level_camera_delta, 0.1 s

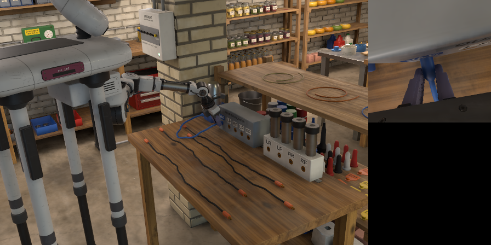R 128 809 1952, 35 92 19, 46 1 -89, 19. Base. Camera 858, -2 38 93, 100 6 0

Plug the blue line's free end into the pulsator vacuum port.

R501499499500501499518 B500500500
